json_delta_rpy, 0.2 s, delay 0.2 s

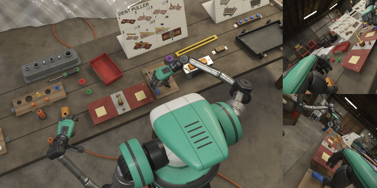R 444 -105 69, -2 34 -94, 0 94 34, 30, tips 14 24 125, 24 69 125, 6 69 126, -10 40 66, -22 39 59. L 378 389 135, 35 -21 -91, -78 47 -41, 42, tips 15 -18 124, 21 -75 125, 4 -75 125, -12 -76 122, -27 -78 109. Base. Camera -242 297 1519, 42 -18 -89, -41 -91 0

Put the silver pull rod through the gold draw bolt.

{"right": {"position": {"x": 0.0, "y": 0.0, "z": -4.8}, "rotation": {"roll": -0.1, "pitch": -0.2, "yaw": 0.0}}}
